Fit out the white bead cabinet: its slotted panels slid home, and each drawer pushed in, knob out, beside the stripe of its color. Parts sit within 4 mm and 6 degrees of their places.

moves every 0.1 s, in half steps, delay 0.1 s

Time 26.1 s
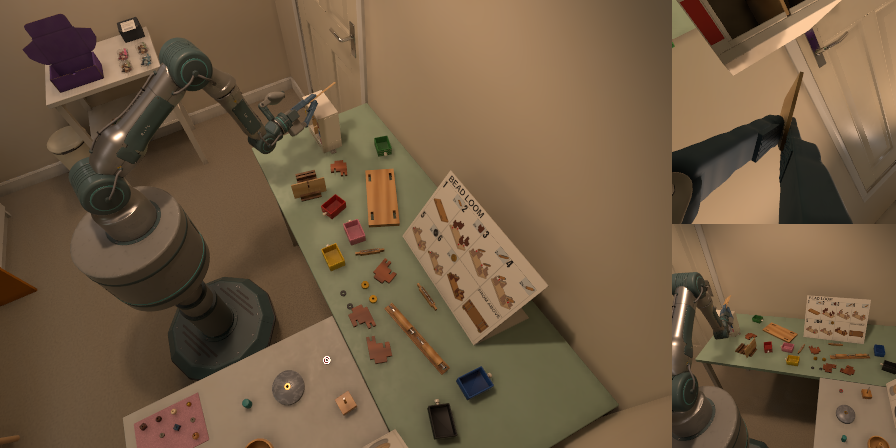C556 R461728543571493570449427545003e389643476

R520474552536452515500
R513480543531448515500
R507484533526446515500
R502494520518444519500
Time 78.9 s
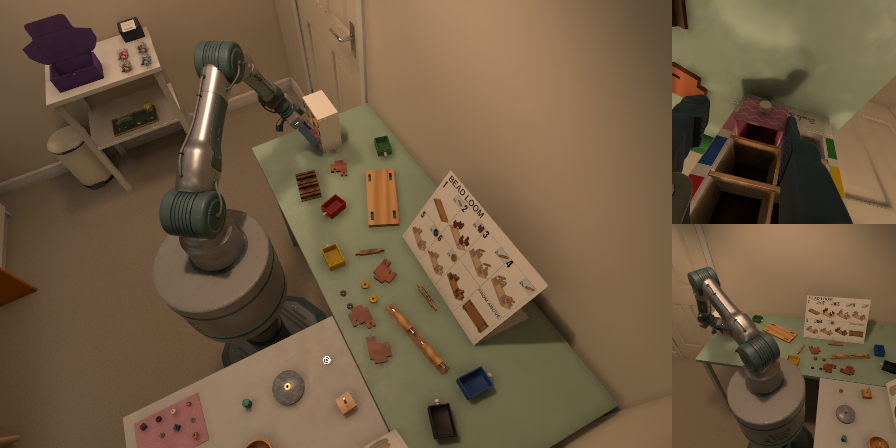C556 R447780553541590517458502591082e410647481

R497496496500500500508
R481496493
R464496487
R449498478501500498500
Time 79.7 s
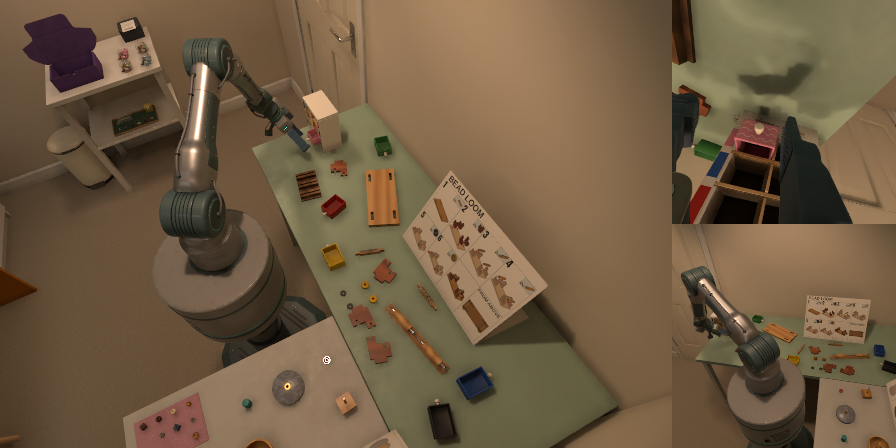C556 R437780547542589518458502591090e403644481

R529510467501500498500
R534506485
R535500501
R537496511
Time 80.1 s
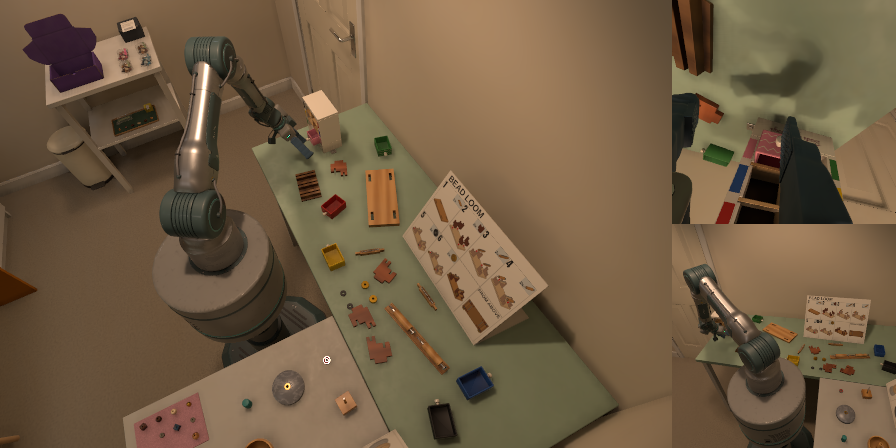C556 R441783541543588519458501591090e406643480

R535496515
R530496512
R523498507
R513498502
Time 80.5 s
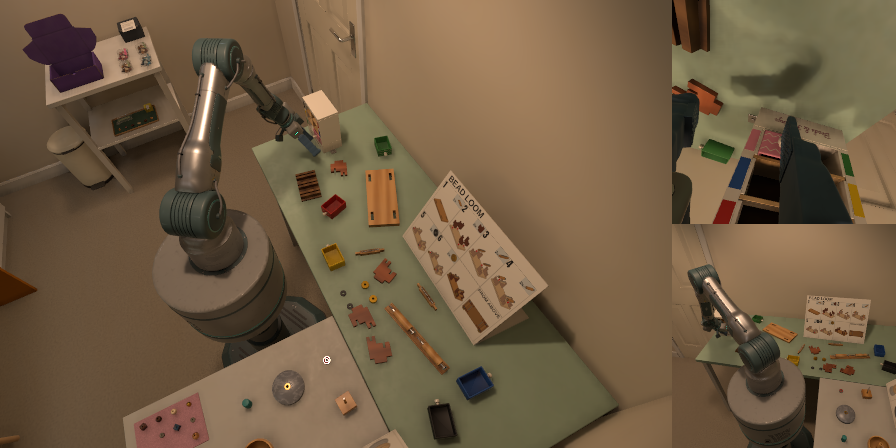C556 R448783544543588519458501591090e410645480

hold
hold
hold
R487476494501498498483
R474450490500494496500
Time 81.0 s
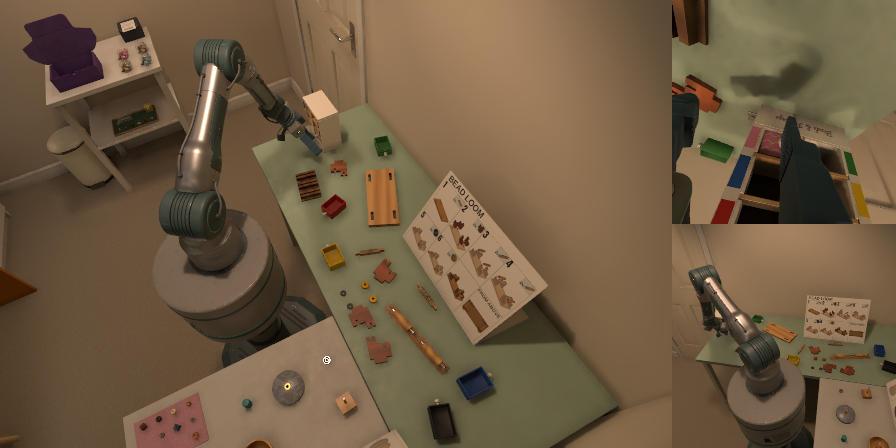C556 R449783545543588519457501590090e411645480

R473412496499486493500
R487390507498480490500
R503378515500478488500
R510384518500476488500
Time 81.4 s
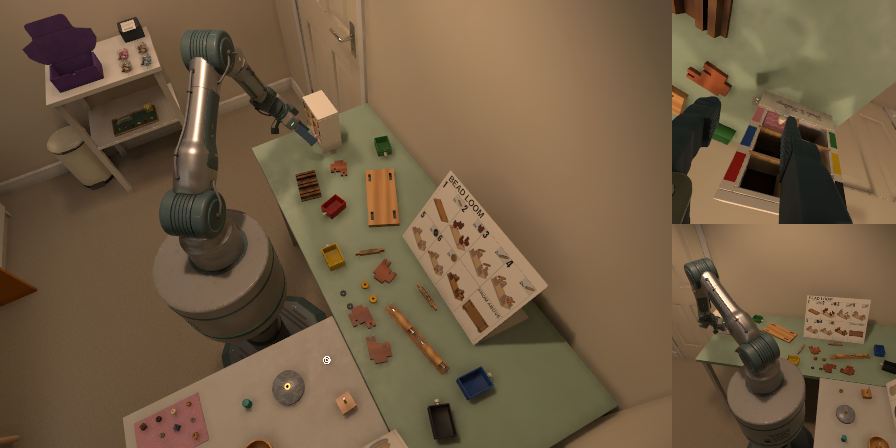C556 R446768545545587522450503586073e407634474

R524396526504474491500
R539412534507472490500
R563432550512468489500
R580448561517464491500
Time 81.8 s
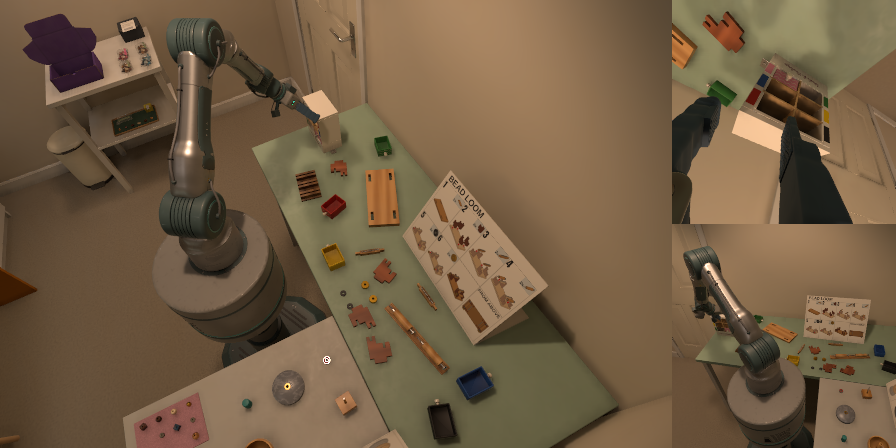C556 R450747551546583533435506576073e408623465

R598470561517458495500
R608488553516454497500
R611510529510452500500
R608526503502450503500
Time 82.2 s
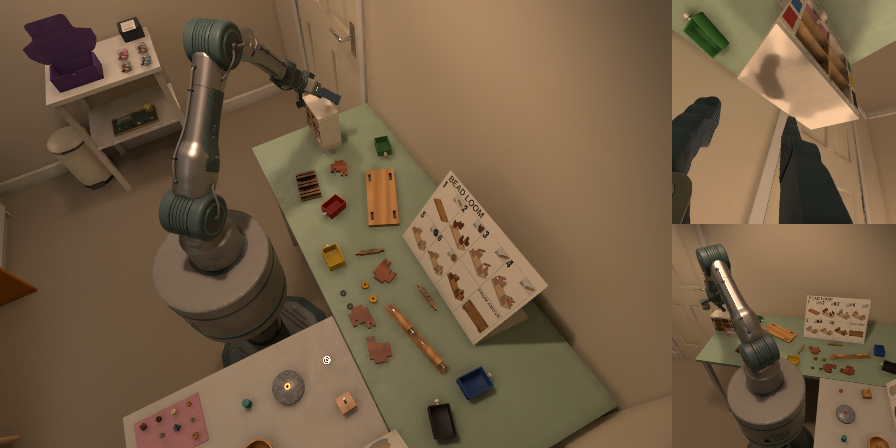C556 R465741562539577550419503559073e420625463

R601538474497450506500
R594546451492454506500
R584560430483458506500
R577570419479464505500
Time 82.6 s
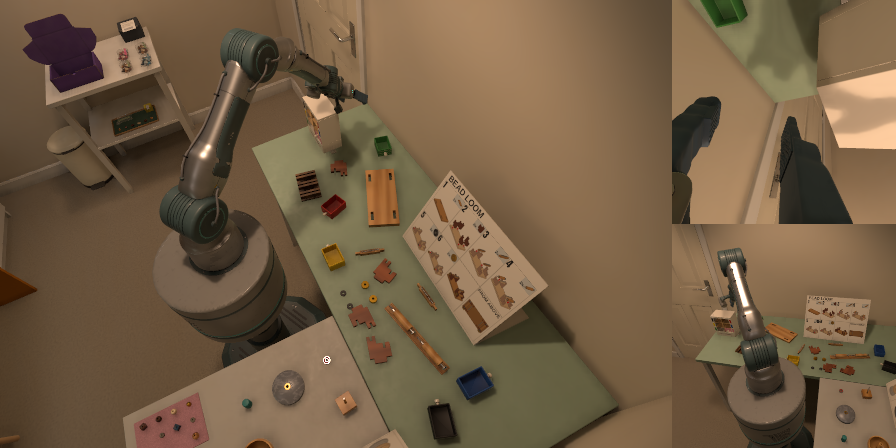C556 R489748560515578561403500525073e439633461

R571578417476468504500
R566580420476472501500
R562584424476474497500
R560584430476476496500
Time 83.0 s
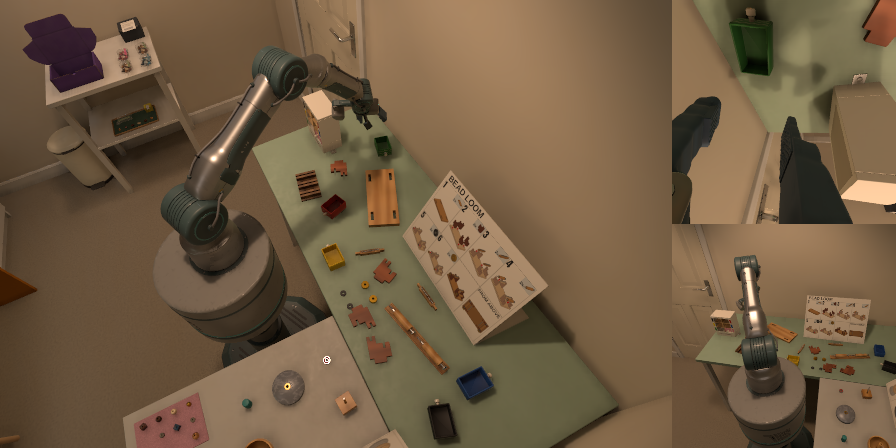C556 R502761546501586552400499503073e454645458

R551576436478480497500
R541560447482484496500
R522534468488492497500
hold
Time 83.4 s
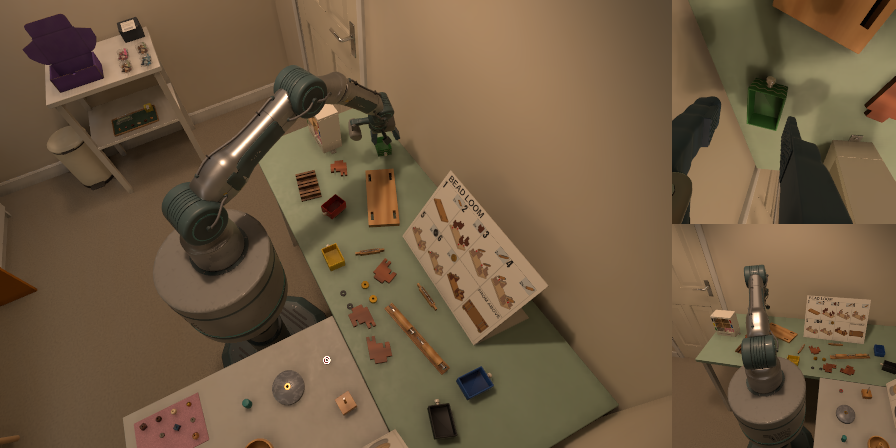C556 R514779531494593536401499486073e463658457

R498498500
hold
hold
hold
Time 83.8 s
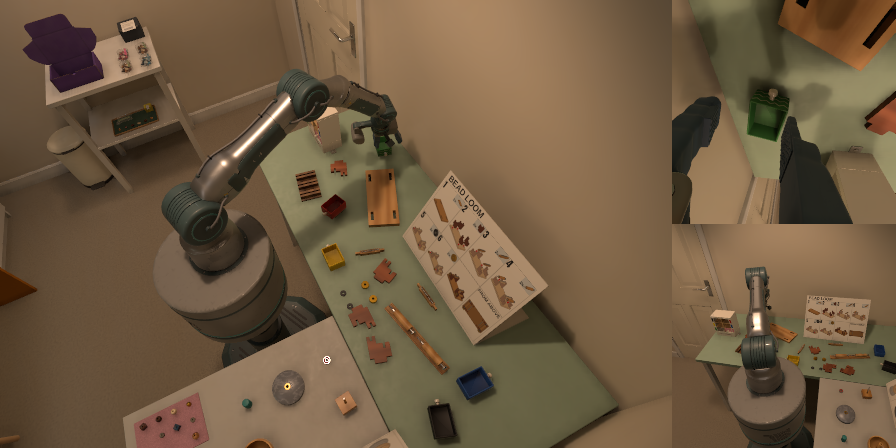C556 R516781530495594534401500485073e464660457

R496496499
R494496501
hold
hold
hold
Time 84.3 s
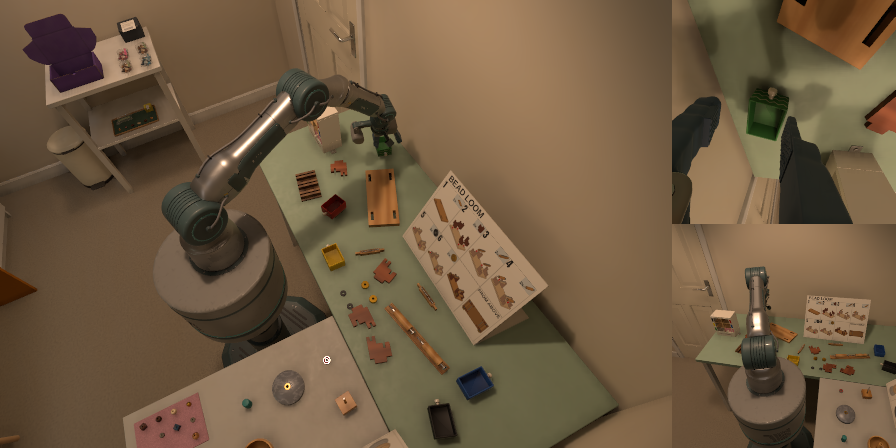C556 R515781530495594534401500485073e464659457

R496516501
R491536503500498500500
R491548503
R498540502
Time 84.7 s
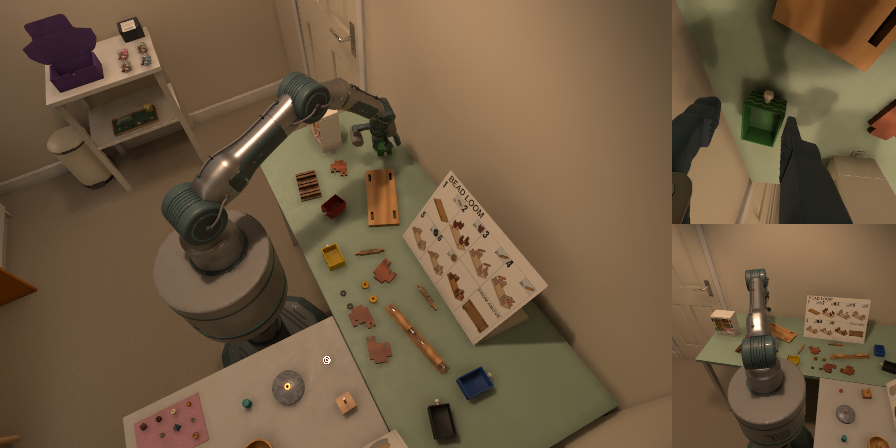C556 R514784531494594533401500484073e464662458

R500530500
R502520500
R502508500
hold
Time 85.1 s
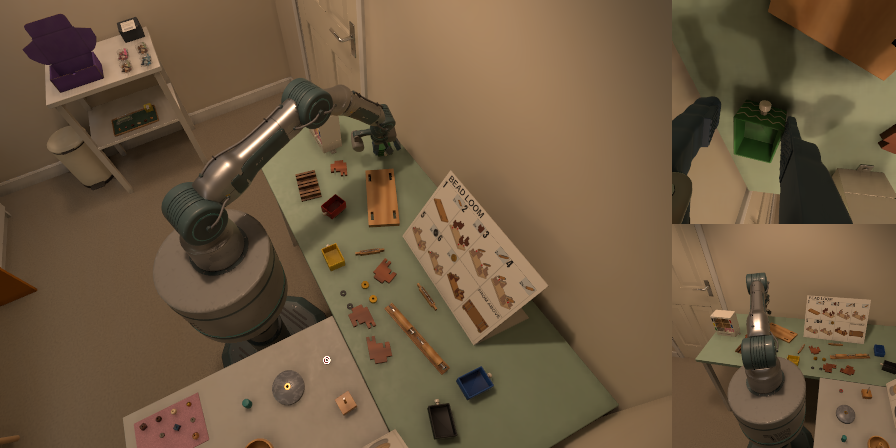C556 R515792531494594534401500484073e465668459

R498498498
R498498500500500500460
R498498500500500500460
R498498500500500500460
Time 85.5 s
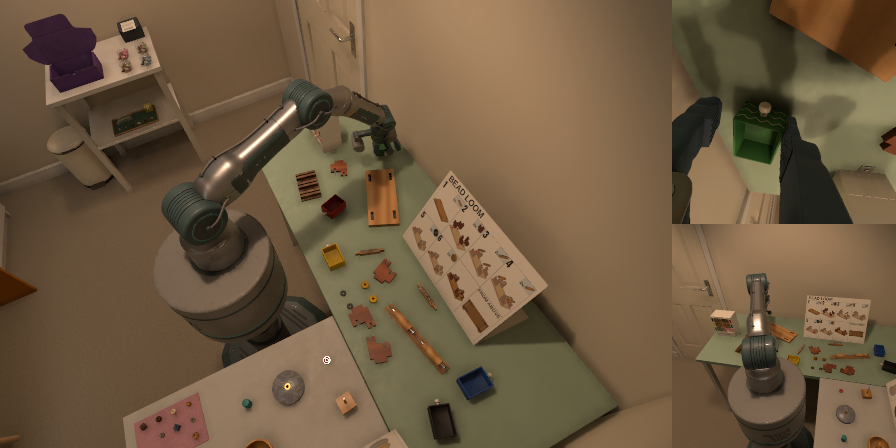C556 R515792531494594534401500484065e465669459

R498496498500500500460
R498492498500500500490
R498468500500500500490
R498440500500500500490
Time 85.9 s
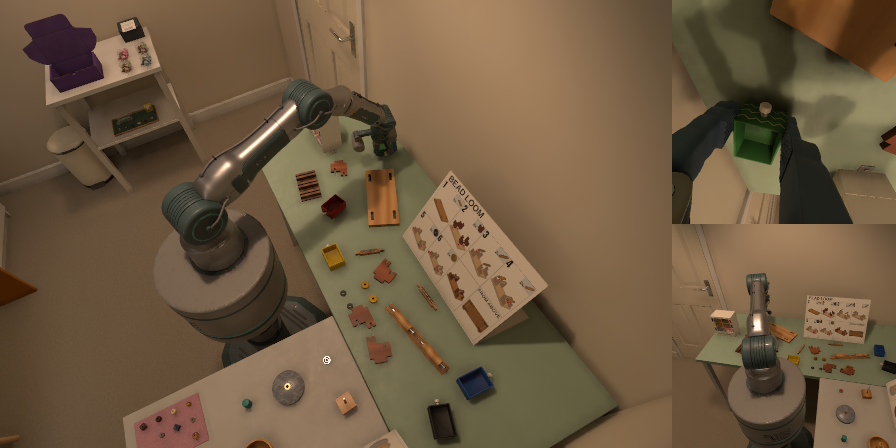C556 R515792531494594534401500484055e465668459

R498412500
R498408498
R498436498
R498474498
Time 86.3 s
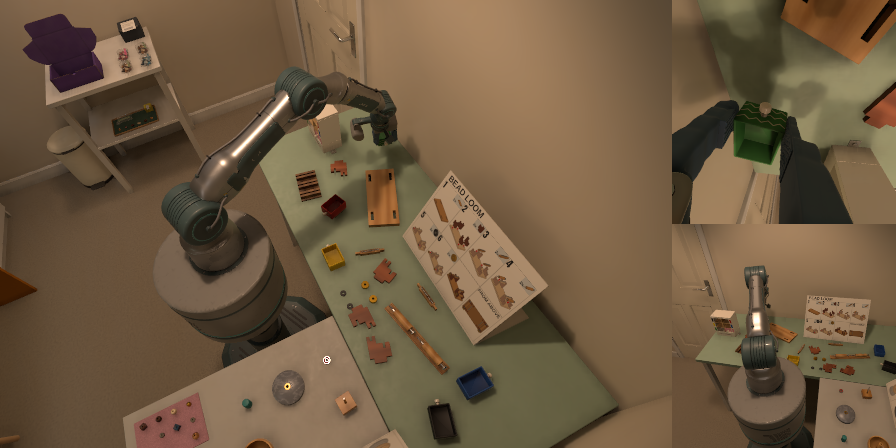C556 R515778531495594534401500484055e463658457

hold
hold
hold
R482464513498504500500
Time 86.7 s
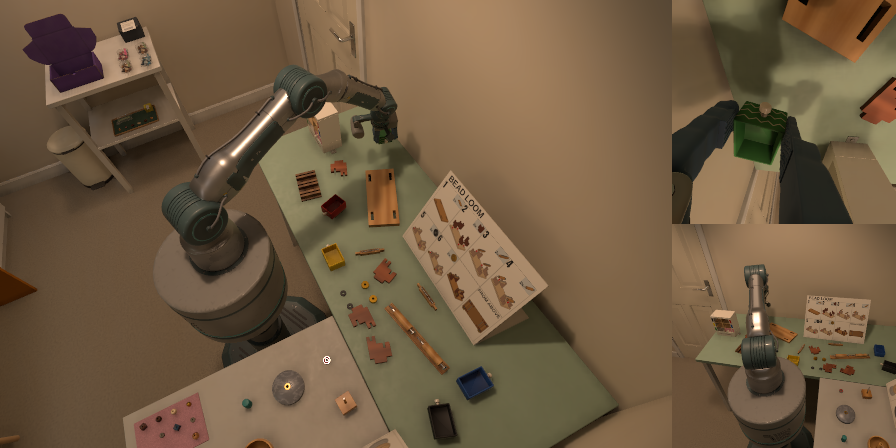C556 R515775531494594533401499484055e463656457

R467430529496508499500
R455402542494510497500
R450398541493512495500
R445398540493514495500
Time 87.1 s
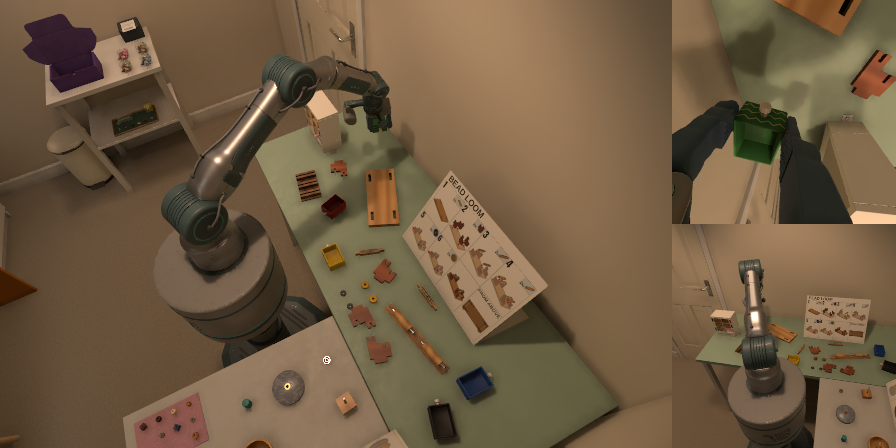C556 R510764536496595532401500488055e457649458

R434402536492518497500
R419418532490522499500
R405434530488526499500
R390456522486528500500
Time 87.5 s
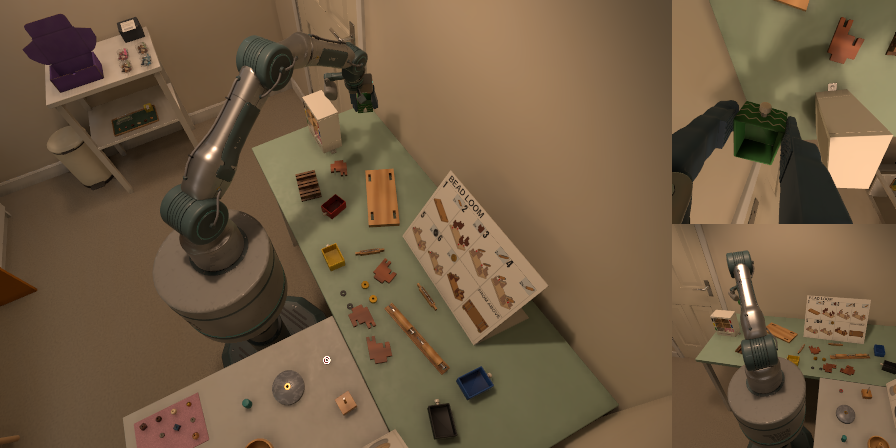C556 R495744545503597525400502503055e445636459

R383470517486532501500
R378480510486534499500
R377484505486536498500
R379482500489536494500
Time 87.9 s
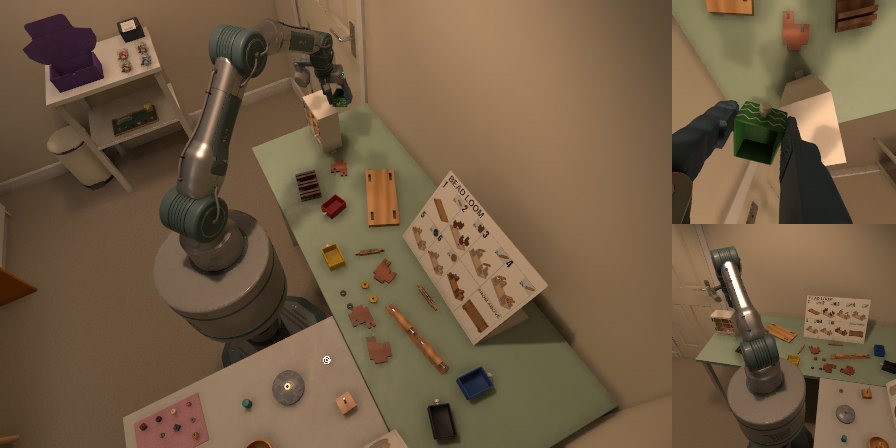C556 R472738548509599514403505525055e430629463

R380482494490538493500
R385482491494540489500
R390490490496542486500
R398508493501542488500
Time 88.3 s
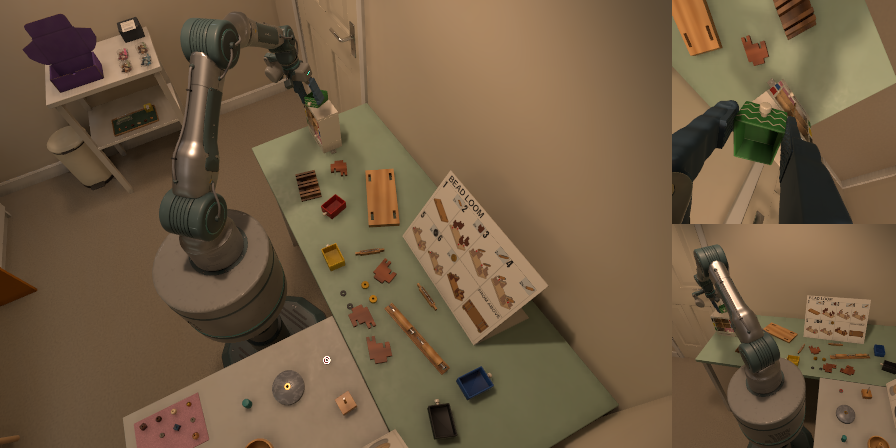C556 R448735547518598504414513550055e415624464

R406534498504542491500
R421564506508542494500
R435586512512540496500
R455602523516536496500
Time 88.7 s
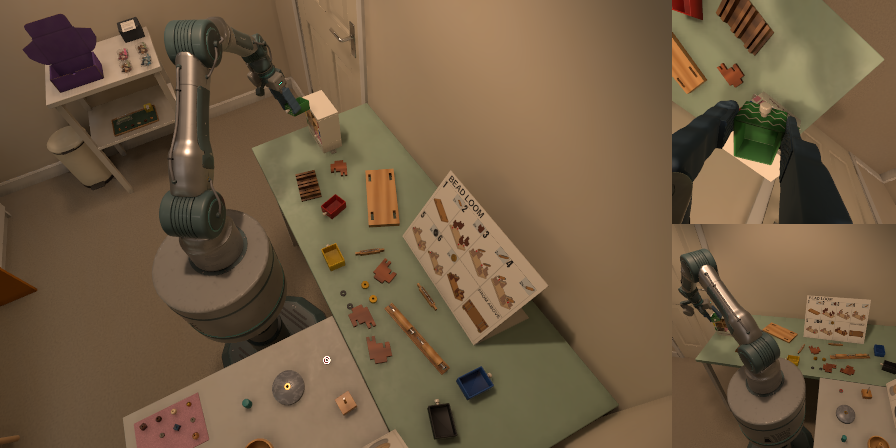C556 R430744548526597501434517573055e404626468

R472608531520532496500
R487612538521526496500
R495608541522520496500
R500596538521516497500
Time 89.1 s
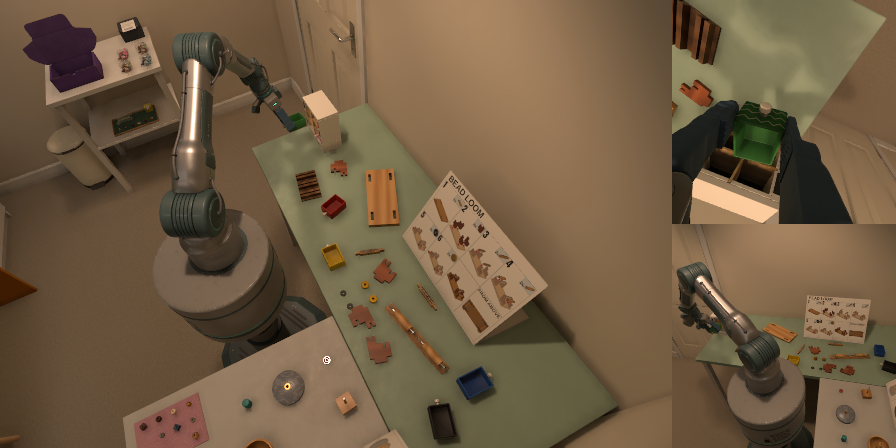C556 R425767555529595506451510587055e400639478

R501576531519512499500
R500542516
R502514505506502501500
hold
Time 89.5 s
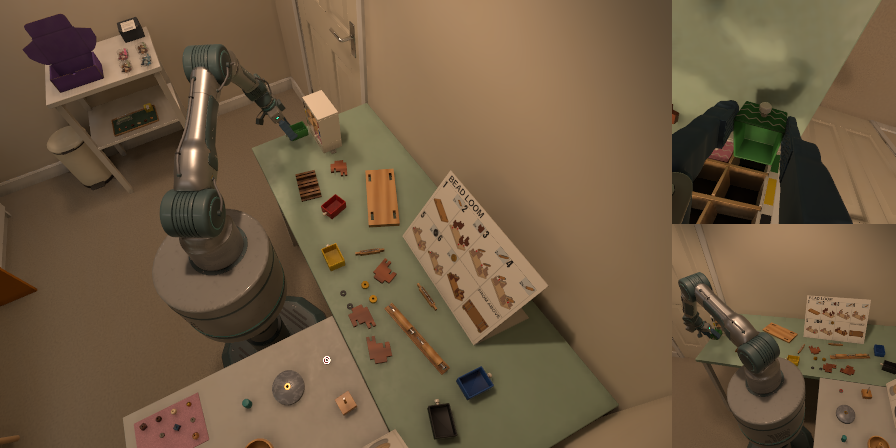C556 R425781560531594513457501590055e400651484

hold
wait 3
R503496495
hold
hold
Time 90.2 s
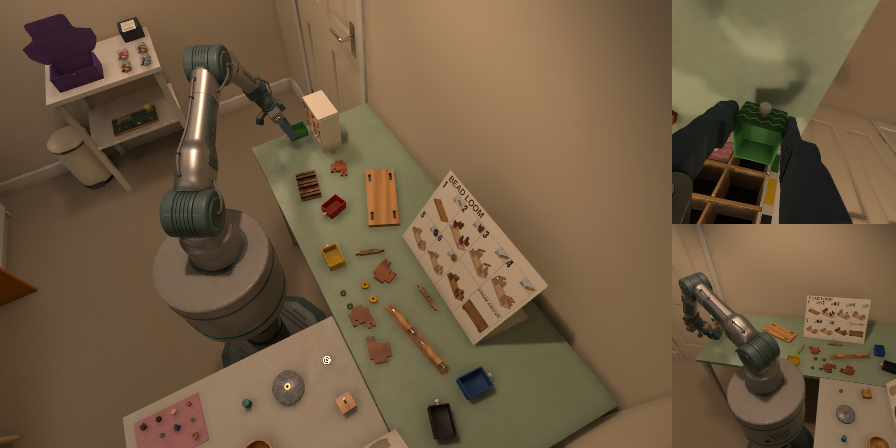C556 R425781560531594513458501591055e400651484

hold
R516498503499500497500
R531500508
R533500509
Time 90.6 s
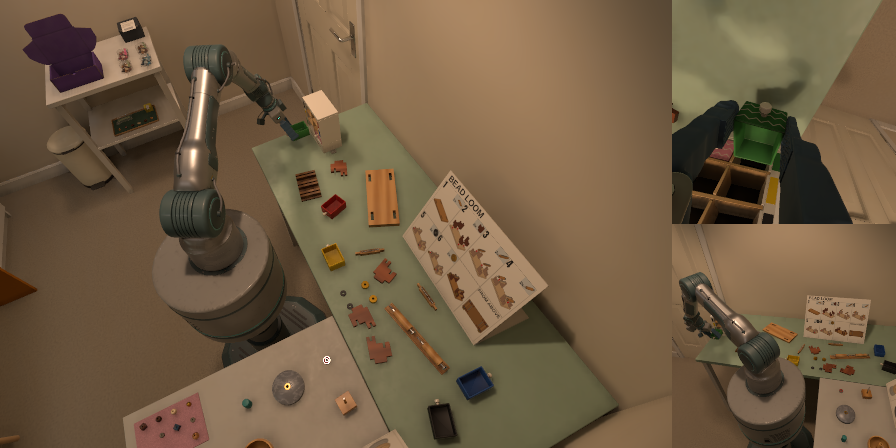C556 R426780560531594513458501591055e400651484

R522496504
R515494505
R513496504
R513498502
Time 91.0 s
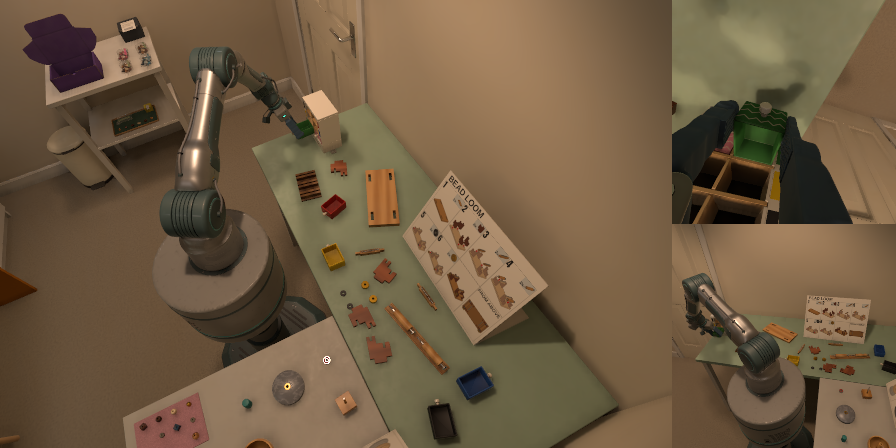C556 R432781563532594513458502591055e403653485

hold
R501496498
hold
hold
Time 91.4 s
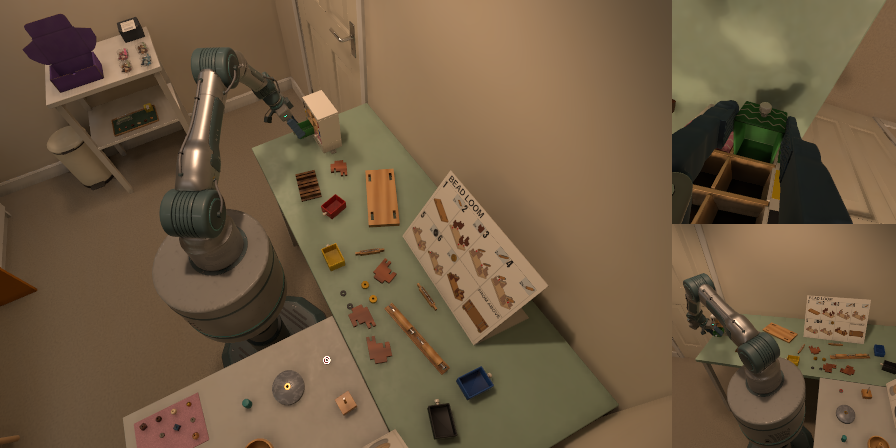C556 R433781563532594513458502591055e404653485

hold
R508496502
R515496505
R523496507
R527496508
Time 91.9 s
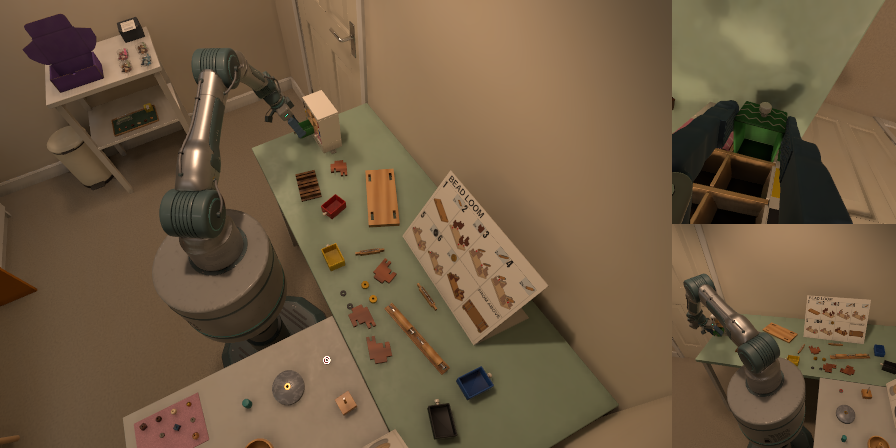C556 R434781564532594513458502591055e405654485

R530494512
R528496511500500500527
R520498505
hold
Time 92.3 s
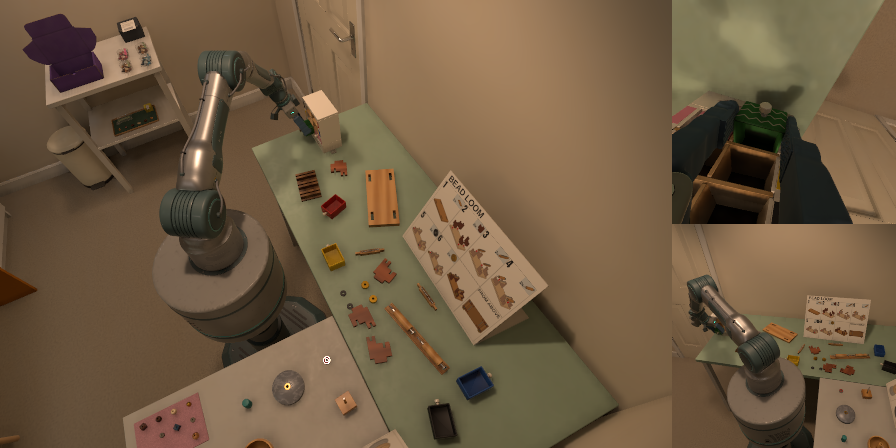C556 R440781566531594513458502591055e408657486

hold
hold
hold
R496496498500500500508
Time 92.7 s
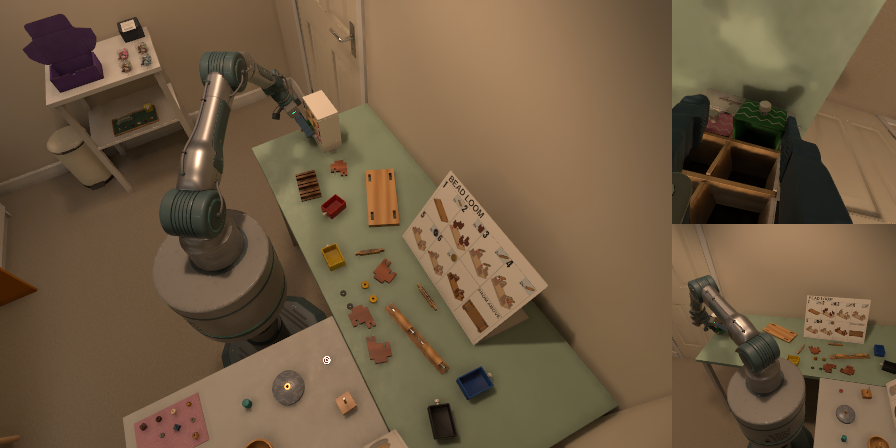C556 R441781567531594513458502591083e408657486

R483496494
R464496487
R449496478
R448498469
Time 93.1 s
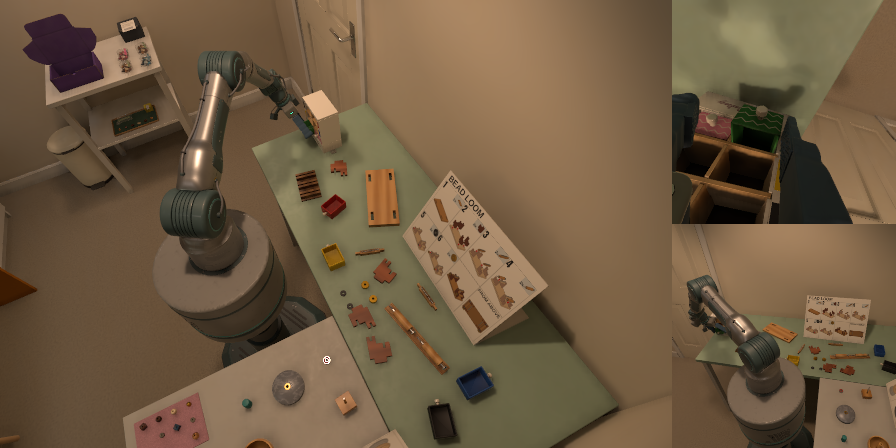C556 R439781566531594513458502591090e406656486

R467502458
R494504453500498500500
R515504454
R527502467
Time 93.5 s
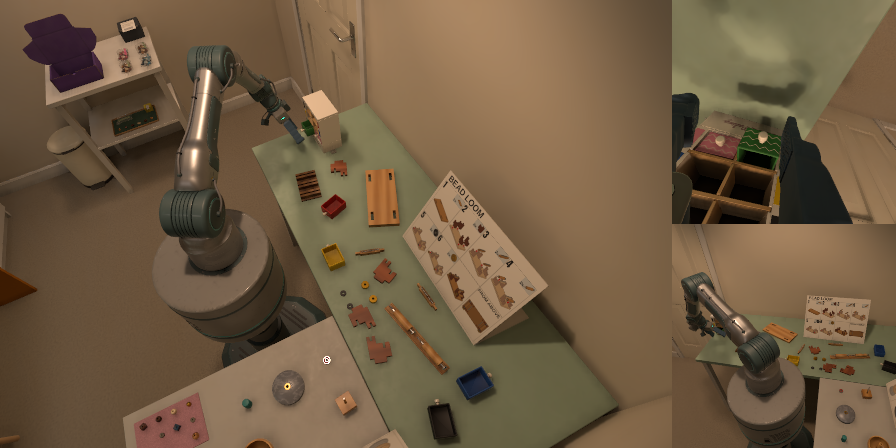C556 R431781559532594513457502590090e403651484

R534502485
R537498502
R536496513
R536496513
